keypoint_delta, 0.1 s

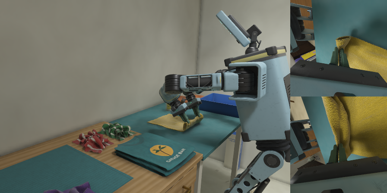R 394 516 1549, 32 81 -50, -64 57 52, 5. L 290 516 1415, 56 81 -19, -65 57 50, 5. Base. Camera 1381, 0 24 97, 100 -2 0

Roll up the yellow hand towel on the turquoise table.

R486507511512484490520483483 L485508512522481483514482490 B500500500
